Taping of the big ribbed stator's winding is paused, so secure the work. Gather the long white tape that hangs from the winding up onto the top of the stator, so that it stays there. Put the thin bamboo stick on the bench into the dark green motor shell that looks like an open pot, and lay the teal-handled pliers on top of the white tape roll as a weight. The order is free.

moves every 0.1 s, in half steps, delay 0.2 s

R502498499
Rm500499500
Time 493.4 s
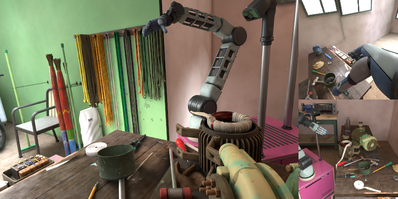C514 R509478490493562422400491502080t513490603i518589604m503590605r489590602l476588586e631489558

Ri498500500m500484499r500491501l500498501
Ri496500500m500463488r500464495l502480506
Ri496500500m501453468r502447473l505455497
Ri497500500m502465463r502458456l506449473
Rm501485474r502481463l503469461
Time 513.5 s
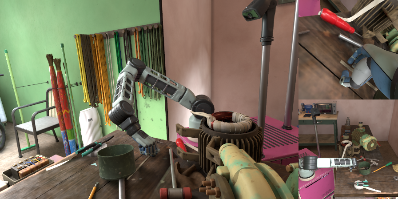C514 R493607430503600498588497453011t514522590i514556592m505537563r492534556l482533550e476525538

Ri500495500
Rt500501500i500495500
Rt500501500i500495500
R503502501t500502500i501495500
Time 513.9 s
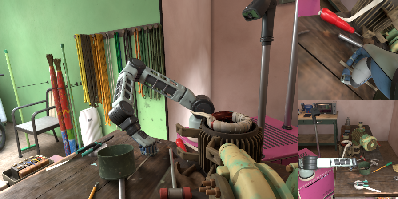C514 R493607430503600498588497453003t515527590i515550592m505537563r492534556l482533550e476525538

Rt500503500i501495500
Rt500504500
R500500500t500501499i500499499m500500499r500500499l501500499
Rt500503498i500498498m500500497r500500497l501500498
hold
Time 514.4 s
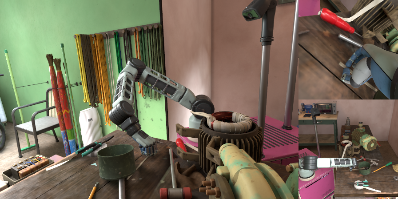C514 R493607430503600498588497453000t514529591i516545592m505537563r492534556l482533550e476525538

Rt501504499i501496499m500500497l500500498
Rm500500497r500500498l500500498
Rr500500498
Ri500496498m500500497r500500498l500500498
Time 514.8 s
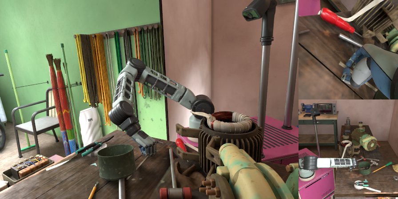C514 R493607430503600499588497453000t514529590i516545591m505537560r492534553l482533548e476525538

hold
R502498499
R502496499m500500499r500501499l500501499
R505496504
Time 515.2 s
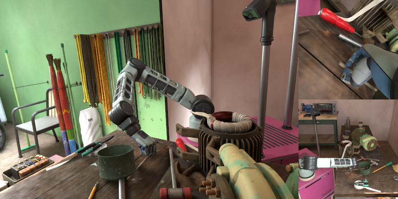C514 R493607430503600498588497453000t515529590i516545592m505537556r492534551l482533546e476525538

R512496514
R521496524r500501499
R532498536
R540498545
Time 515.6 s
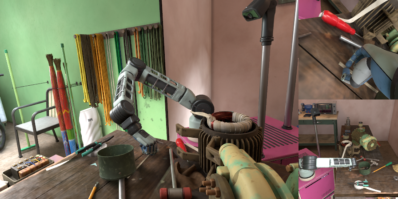C514 R494607432503600499588497453000t515529591i516545592m506537555r492535550l482534545e477524539

R544498550
R540496545
R523486528
R508472509
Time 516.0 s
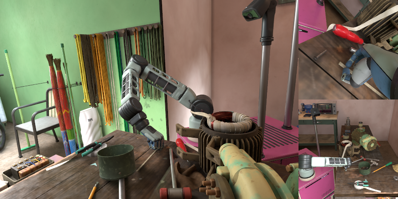C514 R502606442503600498588497453000t515529591i516545592m506537555r492535549l482534545e480521547

R503448501e520476508
R502424499e529466511
R499406496501504497500e532464512
R497402488501510494500
